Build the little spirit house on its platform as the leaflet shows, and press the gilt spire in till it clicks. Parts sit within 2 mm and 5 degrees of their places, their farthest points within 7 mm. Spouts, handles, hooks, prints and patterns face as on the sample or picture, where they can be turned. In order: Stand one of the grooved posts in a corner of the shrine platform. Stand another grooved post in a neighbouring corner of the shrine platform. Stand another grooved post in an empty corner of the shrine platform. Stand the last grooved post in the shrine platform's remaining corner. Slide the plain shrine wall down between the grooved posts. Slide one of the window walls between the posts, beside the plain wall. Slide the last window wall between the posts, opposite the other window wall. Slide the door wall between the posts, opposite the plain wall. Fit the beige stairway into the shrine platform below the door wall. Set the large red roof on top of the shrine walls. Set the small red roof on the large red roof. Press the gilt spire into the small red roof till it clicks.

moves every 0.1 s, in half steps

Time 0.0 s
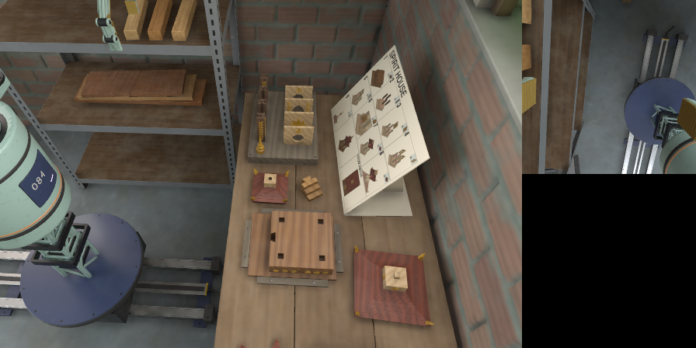C554 R398664501500600500493500400176e356479454

R500500500500500500460
R506502499501496497460
R517504493502492495460
R530506488501486490460
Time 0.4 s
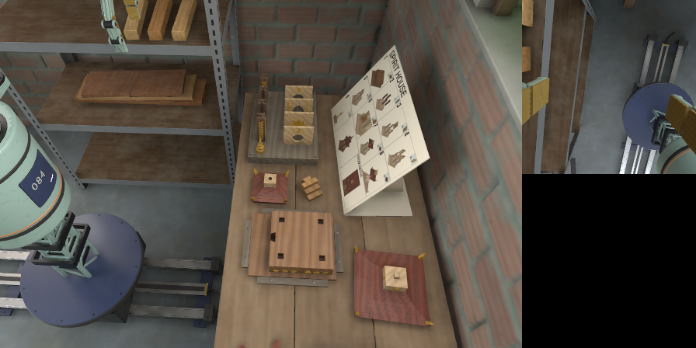C554 R399664500502600501496501400152e357479454

R543510484501480486460
R554512482502474483460
R565514477503470480460
R571514476505468479460
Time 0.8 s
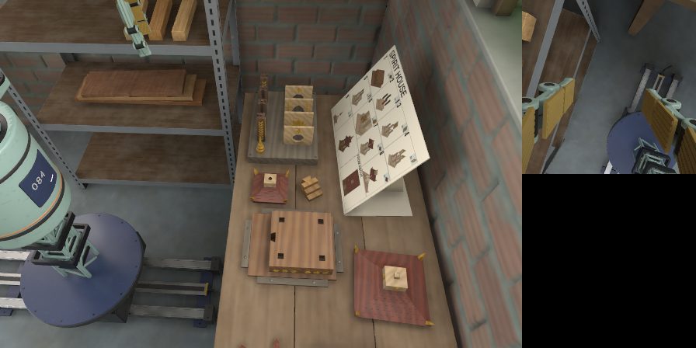C554 R413668496513599505519502402087e360480452

R574514474507468478460
R572514473506470481460
R568512475508472485473
R569508476506474486500
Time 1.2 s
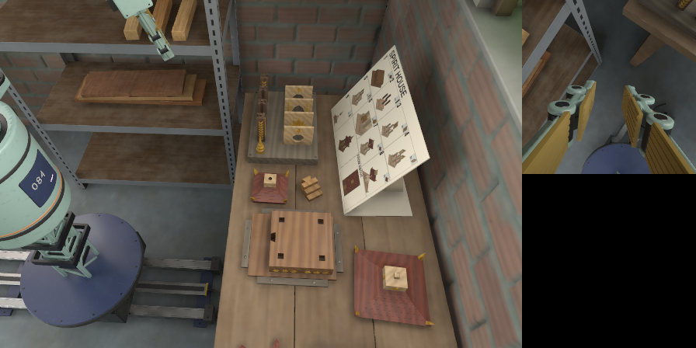C554 R427672490523596515540505409038e369482449

R579506474509472486500
R587506471510470485500
R594506468513470486500
R592508469514472488500
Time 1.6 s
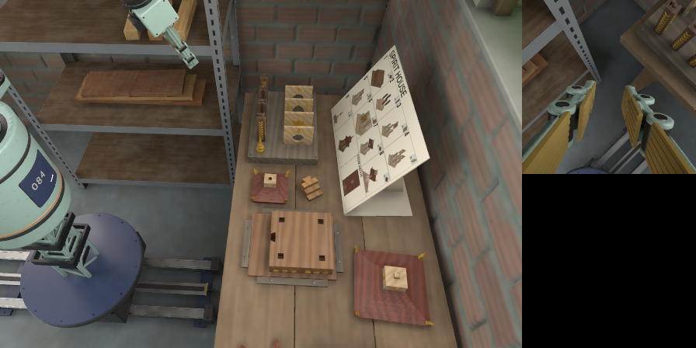C554 R445675484526592528560508420038e383486443

R590512470516470487500
R590514470517470486500
R588514469519470485500
R584516471518470488500
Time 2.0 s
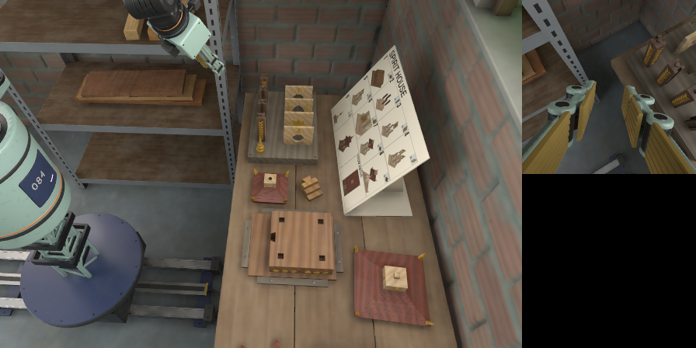C554 R463679478524586546578511438038e402494431

R581516473518472488500
R577516474517472486500
R574516476517470486500
R572516477517470486500
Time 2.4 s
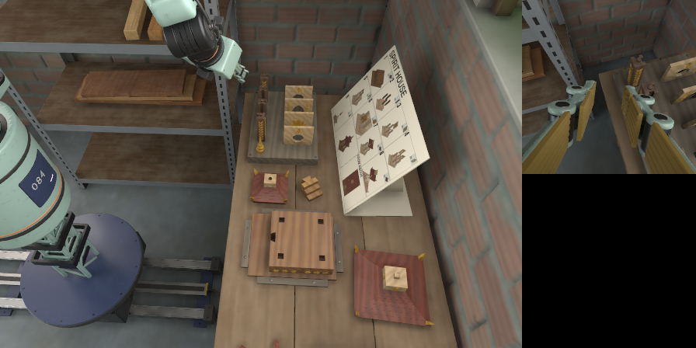C554 R480682472518577561591511460038e420505418

R570518478517470484500
R565518481515470485500
R559522484513470486500
R552524488511472487500
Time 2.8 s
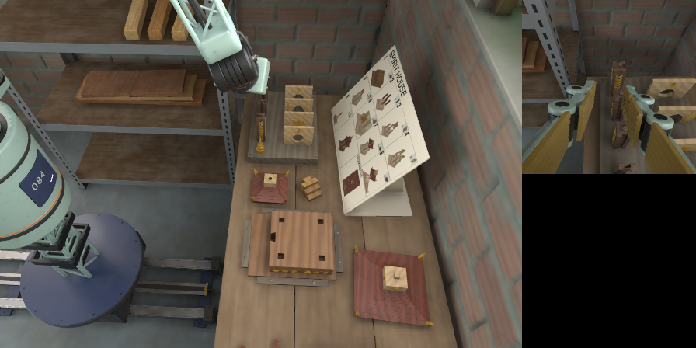C554 R493687468508569572599505484038e435519408

R543522495509480488500
R532520501506486490500
R518518504503492494500
R507514505
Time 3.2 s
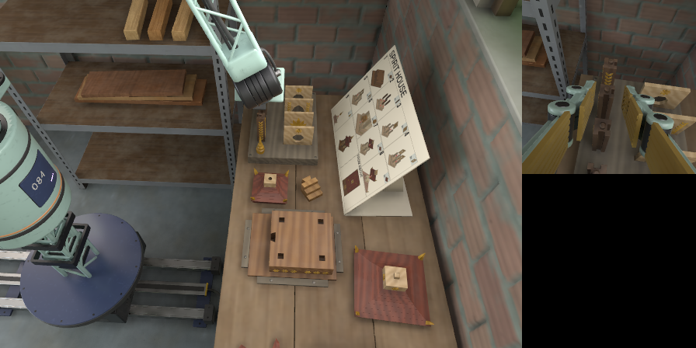C554 R499691468503566575600501495038e443529406

hold
R499500503
hold
hold
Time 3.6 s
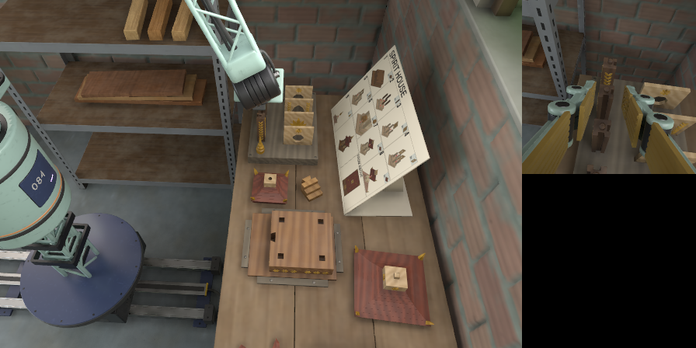C554 R499692469504566575600500494038e443529406

R499512507
R497524515
R498534522
R499538523
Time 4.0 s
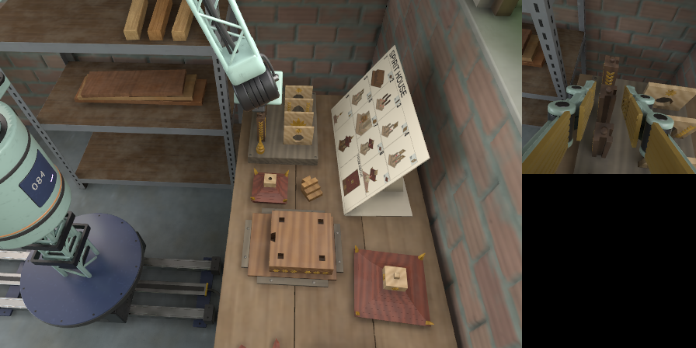C554 R498696472504566575600500494038e446532408

R501538522
R501532522
R500522516
R501518511
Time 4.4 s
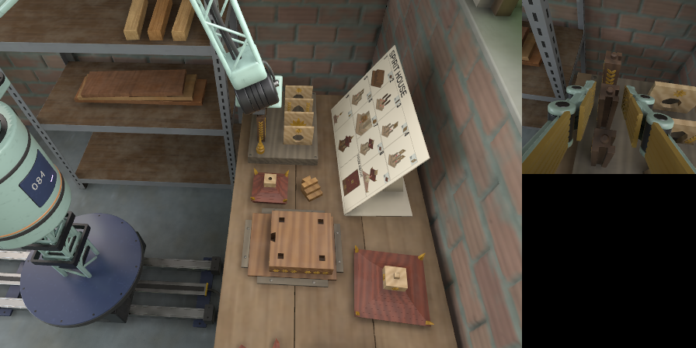C554 R499703476504566575600501494038e449538411

R500510504
hold
hold
R500500500500502500462
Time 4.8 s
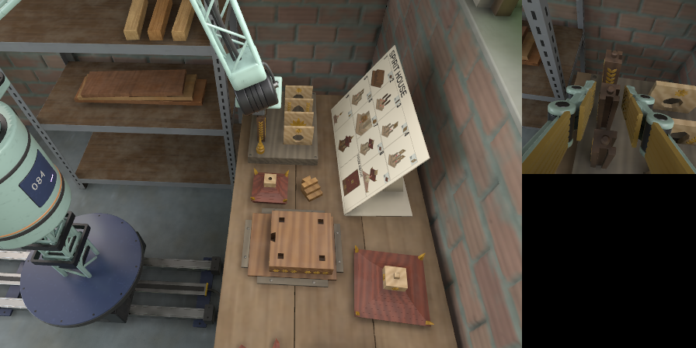C554 R499704477505566575600500494038e450539412

R500500500
hold
hold
hold
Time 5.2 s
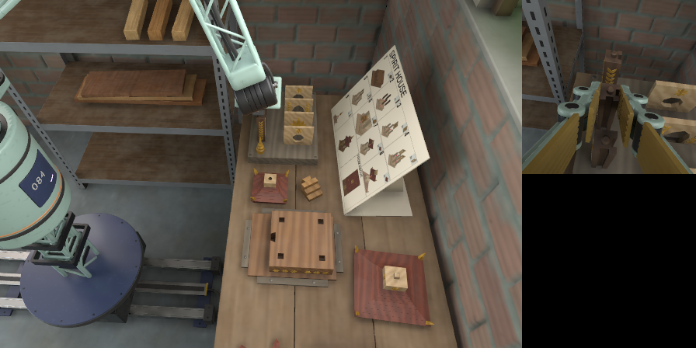C554 R499704477505566575600500493023e450539412

hold
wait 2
R500484500
R500468500
R494454497
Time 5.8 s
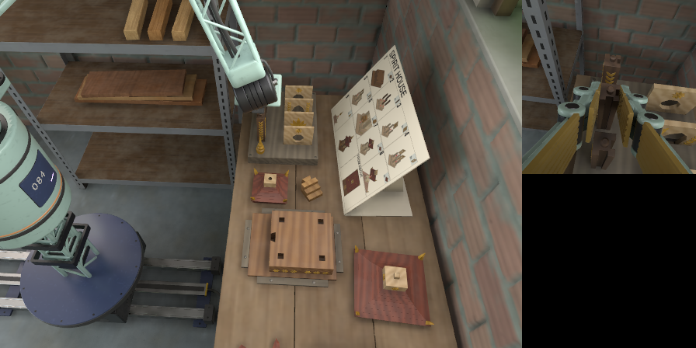C554 R499701477505566575600500493023e448536412

R483450493500504500500
R456448485500514500500
R430450476500522500500
R415458464500528500500
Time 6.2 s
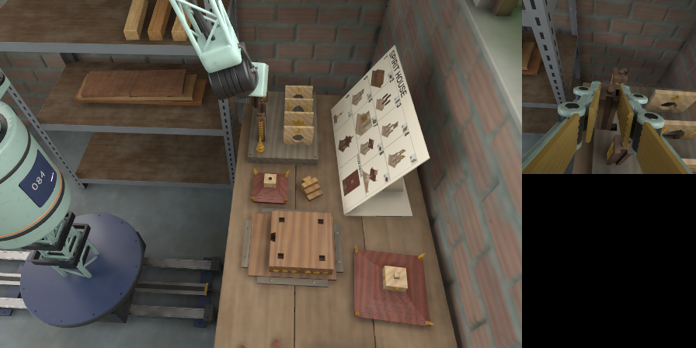C554 R490690474514566574598499482023e438523410

R415470452501530502500
R435480435502532504500
R463486418502534504500
R486490403502534504500
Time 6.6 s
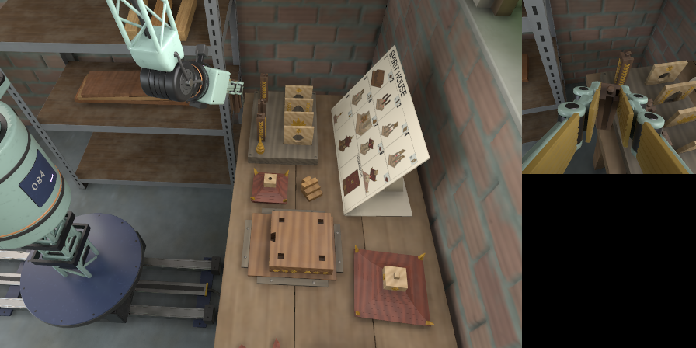C554 R476684460533565568590499457023e428513403

R504494393500534504500
R518496390499536503500
R525498391498536501500
R533500392497534499500
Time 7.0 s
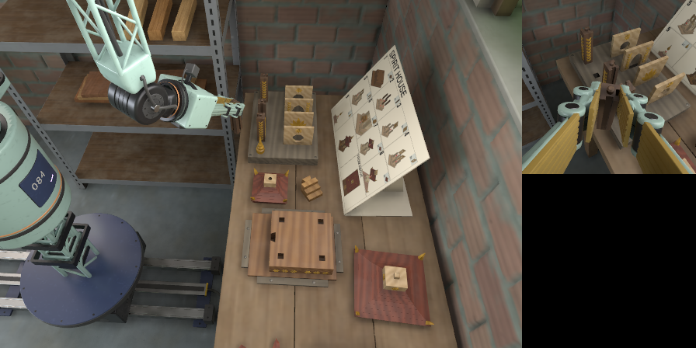C554 R478683436549565558576501435023e425510389

R540500392498534501500
R542500393498534501500
R546500396497536499500
R552500397497536499500
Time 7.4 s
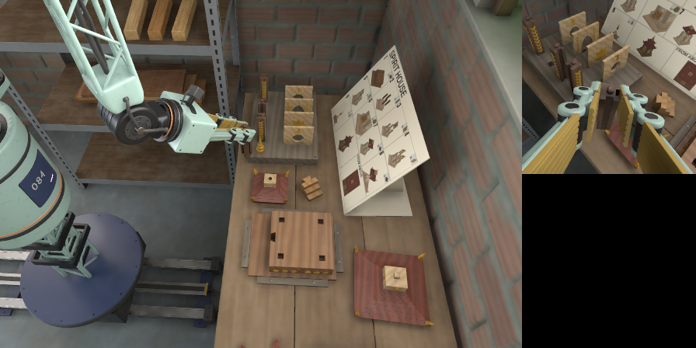C554 R486683414561565545559502419023e422510379

R557500399497536499500
R564500404497538499500
R571500408497538499500
R580500416496538500500
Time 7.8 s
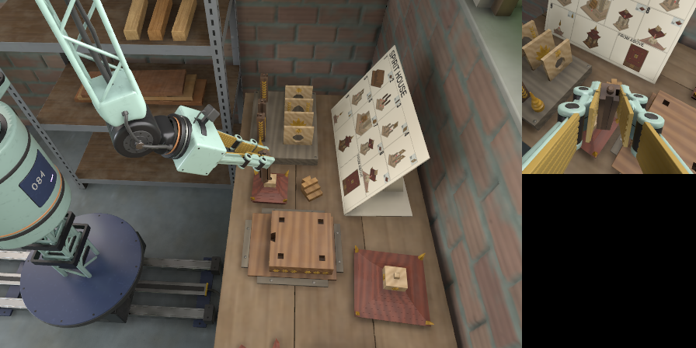C554 R499683393570566529537502407023e422511374

R586498424496538500500
R596498437496538500500
R600500446496538497500
R600504458496536497500
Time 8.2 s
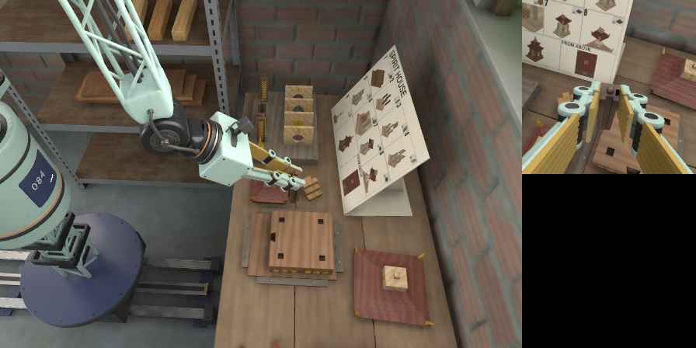C554 R518684378574567510512502401023e425513378

R591508467496532497500
R569516476496524497500
R546522484498516496500
R526520493
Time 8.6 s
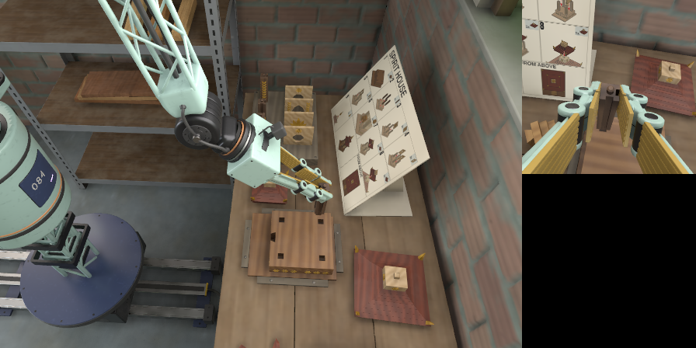C554 R533687372574567496495501400023e432519383

R513512500
R504506503
hold
hold
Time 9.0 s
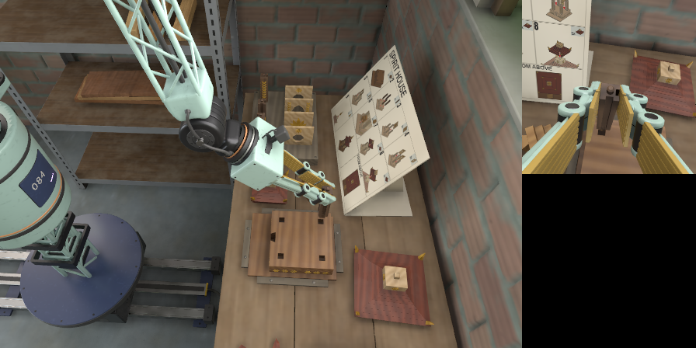C554 R534689372575566496494500400023e434521383

hold
R502512499
R501526502
R501532502
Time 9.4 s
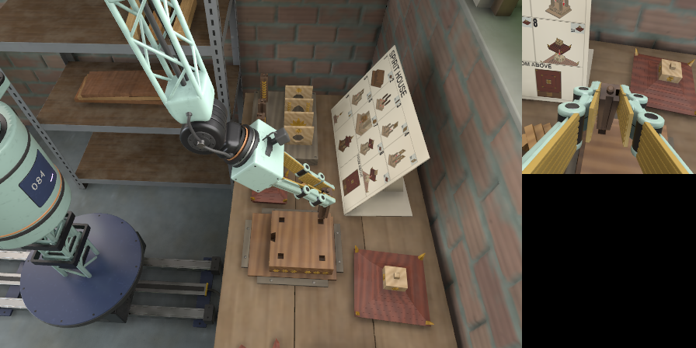C554 R534692372575566496494501400023e436523383

R500528500
R500520500
R500514500
R500512500
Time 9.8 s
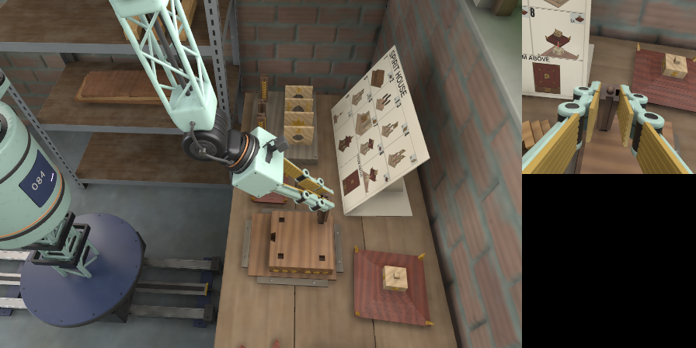C554 R534696372575566496494501400023e439527382

R500512500
R500512500
R500514500
R500518500
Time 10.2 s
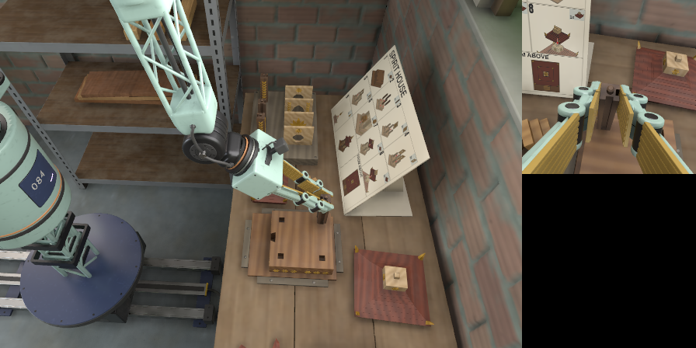C554 R534698372575566496494500400023e440529382

R500520500
R500522500
R502522499
R500514500
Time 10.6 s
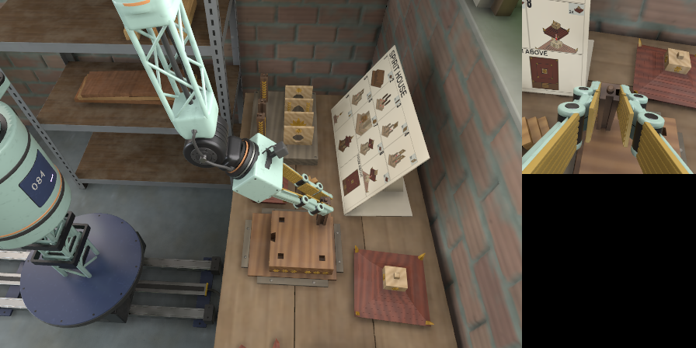C554 R534701372576565496494500400023e442531381

hold
hold
R500508500
R500502500499500503515
hold
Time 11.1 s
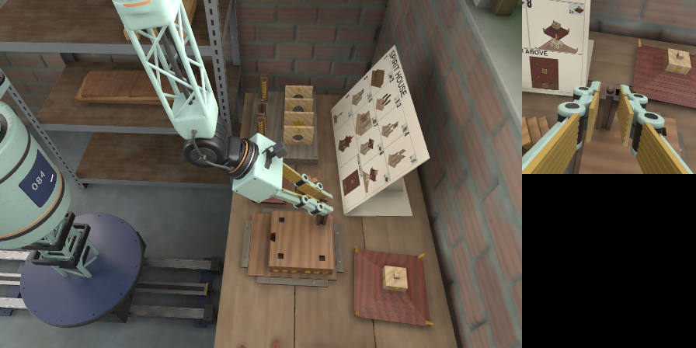C554 R534701372576565495494500400023e442531381

hold
R500500500501500502500
hold
hold
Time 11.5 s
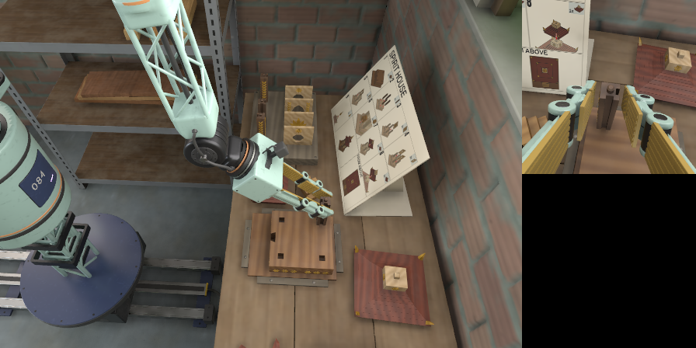C554 R534701372575566496494501400038e442531381

hold
hold
R491484500
R483464502
R473442505
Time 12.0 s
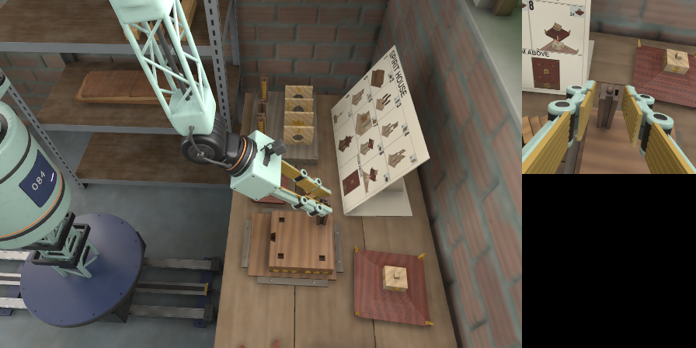C554 R533699372575566496494501400038e439527382

R466436514
R457454546
R450480579
R447498596
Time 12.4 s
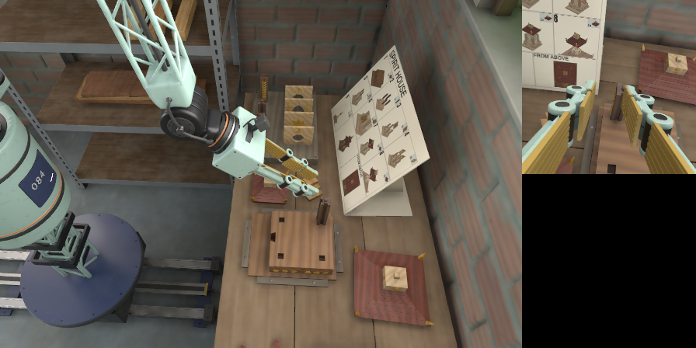C554 R523688382575566496494501400038e431517389

R446500597
R446500597
R446502597
R446502597
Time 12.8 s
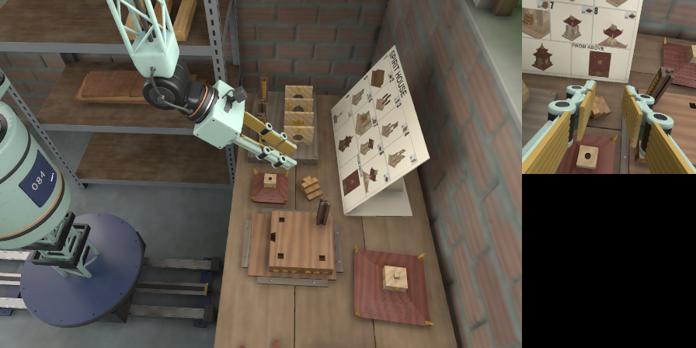C554 R511687402575566495493500400038e430515407

R446502597
R446502597499500503500
R446500597
R447500599
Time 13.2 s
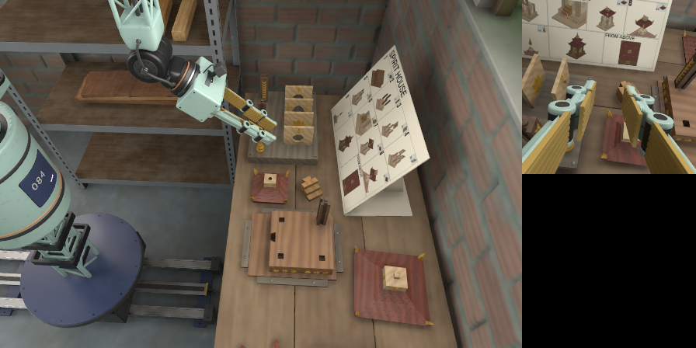C554 R500687421575566495493500400038e427513427

R449504595
R453508594
R459512588
R472518567
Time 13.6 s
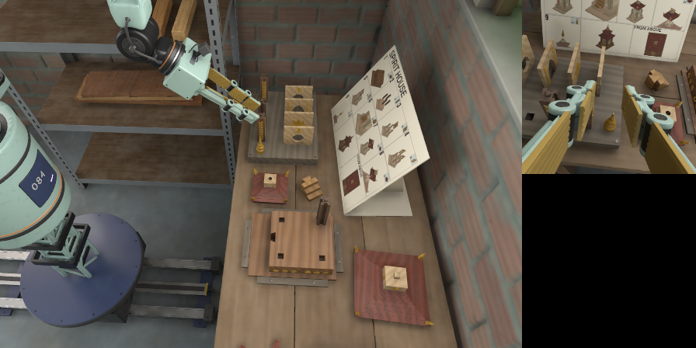C554 R488688444575566494493500400038e423514448

R488522545
R501520522
R503512510
R504504498
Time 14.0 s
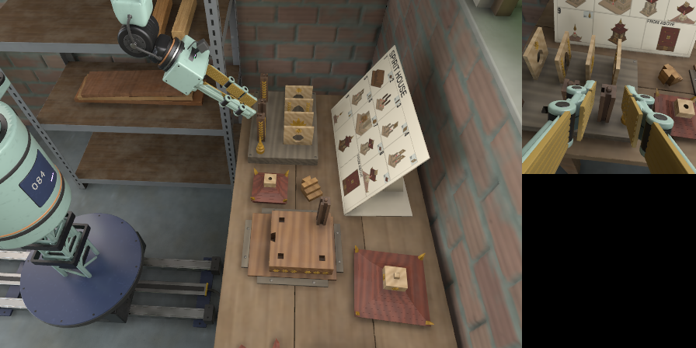C554 R487692450575566494493499400038e423518455

hold
hold
R500500500
R500502500
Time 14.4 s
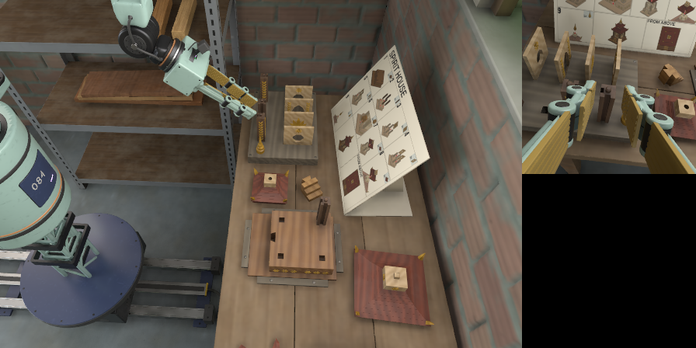C554 R487692450575566495493500400038e424518454

R507510501
R515520499
R521530498
R522536499
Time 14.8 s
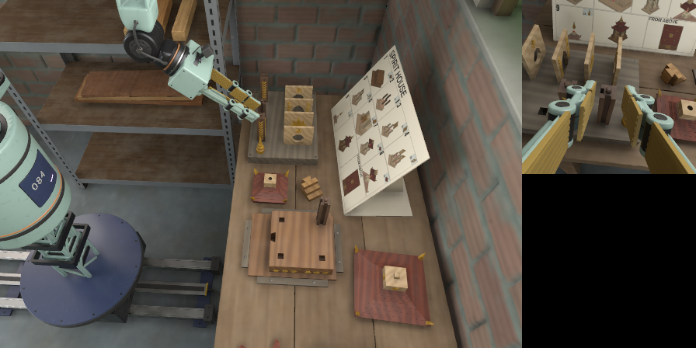C554 R490696450575566495493500400038e427522454

R521534500
R518530499
R515522499
R509516500
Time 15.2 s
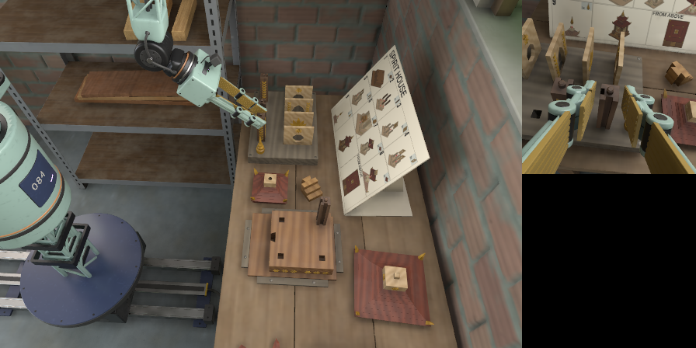C554 R494703450575566495493500400038e433529455

R504508500
R502502499
hold
R500500500500500500462
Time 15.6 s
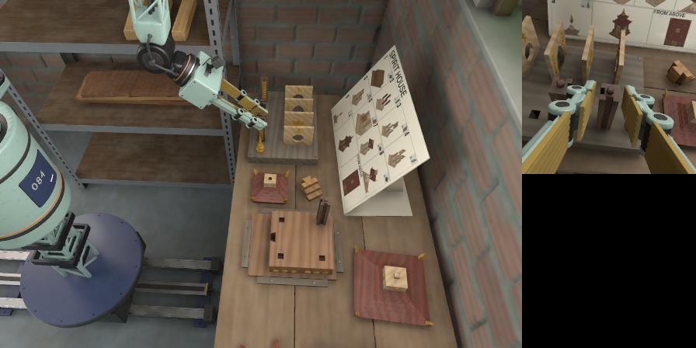C554 R495704449575566495493500400038e434530455

hold
hold
hold
hold
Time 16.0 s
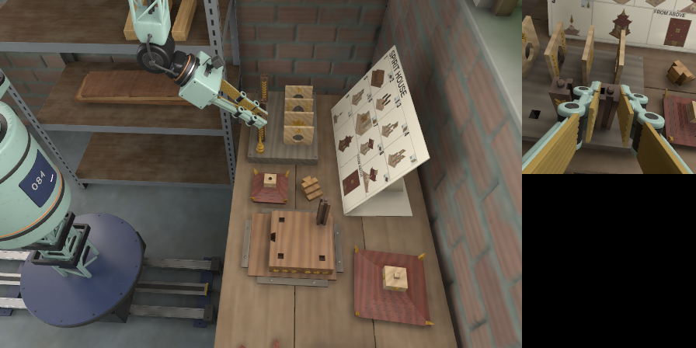C554 R495704449575566495493500400023e434530455

hold
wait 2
R500486500
R500470500
R496456497
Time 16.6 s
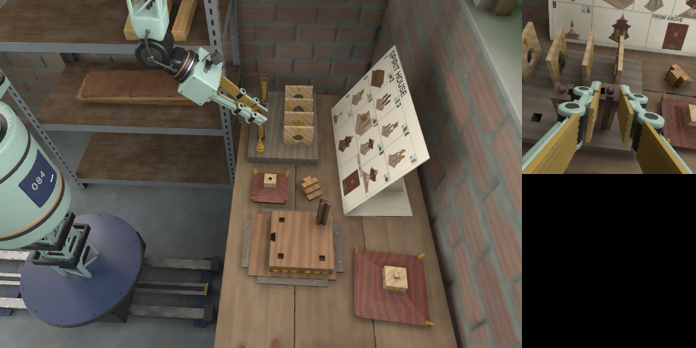C554 R495700449575566495493500400023e432527454

R491450496
R472442490
R455438479
R459450449
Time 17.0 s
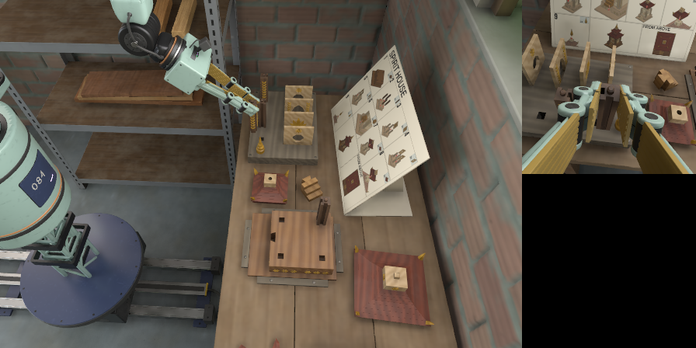C554 R488687446575566495494500400023e422514450

R477468419
R500482402
R516490398
R527496397
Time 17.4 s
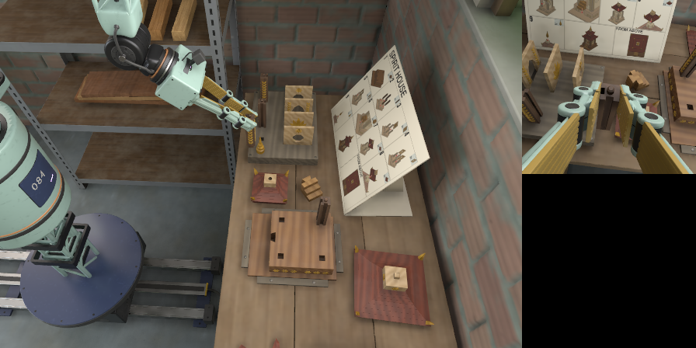C554 R489684425575567496494500400023e422509431

R529498398
R532498399
R535498400
R536500401
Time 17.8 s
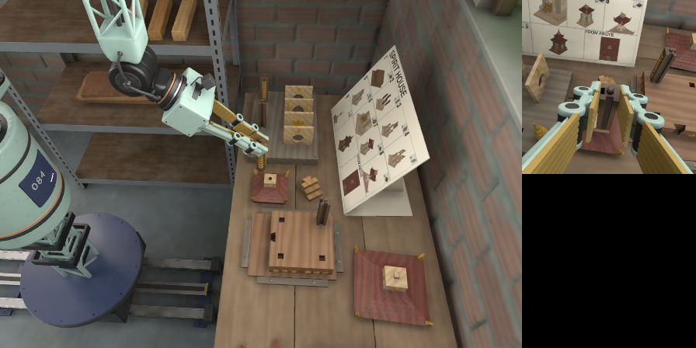C554 R496683403574567495494500400023e424509410

R536498401
R538500402
R541500403
R544500404
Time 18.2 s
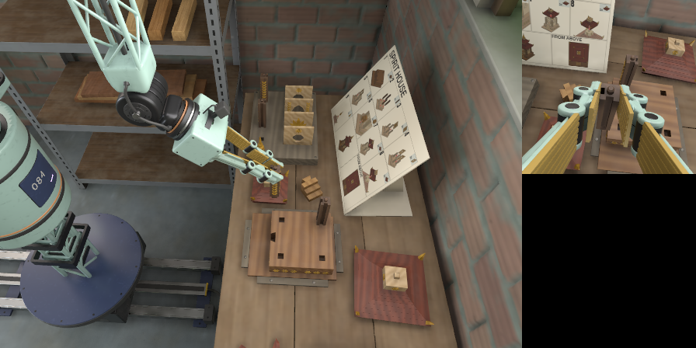C554 R505684382574567496494500400023e425510391

R546498407
R548498408
R554498410
R562498417
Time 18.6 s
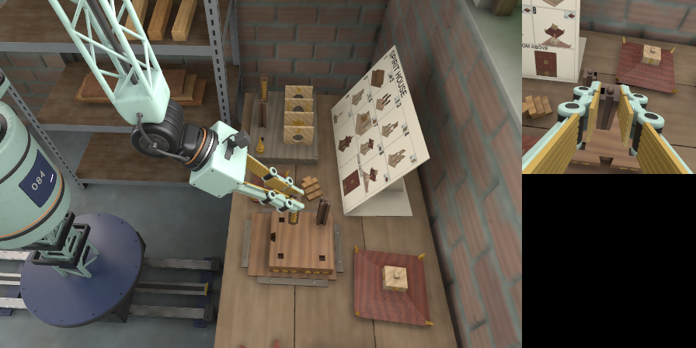C554 R514683364574567496494500400023e424512376

R567500426
R567504434
R563510444
R547518461
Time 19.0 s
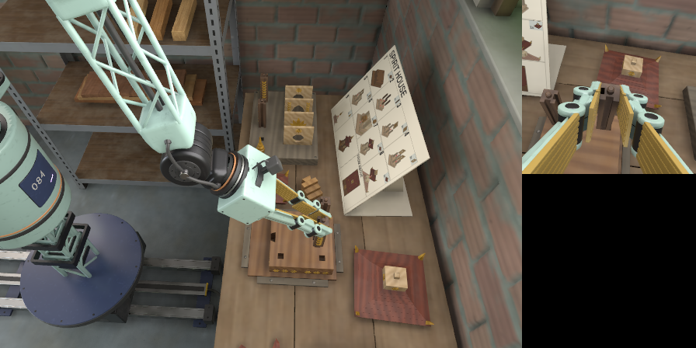C554 R530685348574567496494500400023e426517367

R529524478
R511518492
R503512501
hold
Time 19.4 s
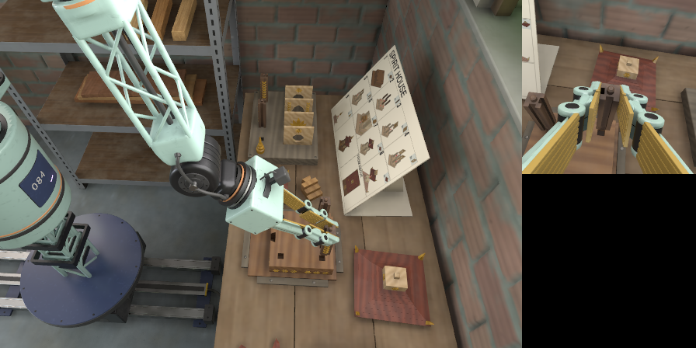C554 R532689346575566495493500400023e430522365

hold
R500500500
hold
R500502500
R500514500
